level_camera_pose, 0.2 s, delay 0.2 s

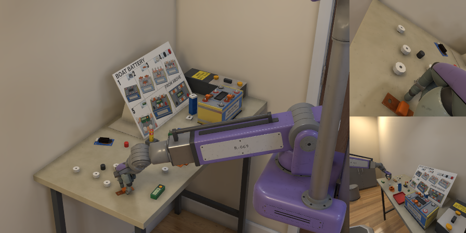R -176 1229 1590, 1 100 0, -52 0 86, 12, tips 15 26 122, 15 70 123, 7 36 86, -8 31 78, -18 32 70. Base. Camera 1245, 0 50 86, 100 0 0
R456807647501600500448500586012t500500500i500500500m500500500r500500500l500500500 B500500500

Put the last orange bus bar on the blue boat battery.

R456807647501600500448500586008t500504500i500499500r500499499l500500501
